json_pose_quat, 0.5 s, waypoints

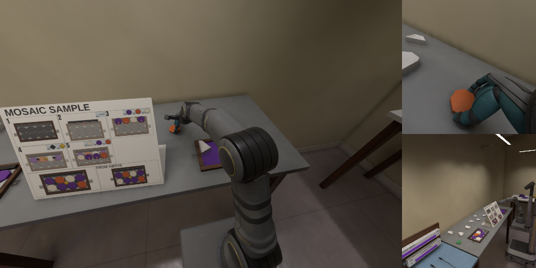R 578 153 866, 4 38 -93, 99 -11 0, 33, tips 12 8 105, 12 70 105, 6 37 57. Base. Head -12 44. Camera 20 142 1345, 70 -15 -69, -21 -98 0
{"arm": {"position": [0.578, 0.153, 0.866], "rotation": [0.129, -0.731, -0.655, -0.143], "gripper": 0.033, "thumb": [0.012, 0.008, 0.105], "index": [0.012, 0.070, 0.105], "middle": [0.006, 0.037, 0.057]}, "base": [0.000, 0.000, 0.000], "head": [-0.211, 0.766]}

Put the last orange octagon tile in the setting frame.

{"arm": {"position": [0.533, 0.097, 0.913], "rotation": [0.128, -0.731, -0.655, -0.144], "gripper": 0.018, "thumb": [0.013, 0.022, 0.103], "index": [0.013, 0.056, 0.104], "middle": [0.006, 0.037, 0.054]}}
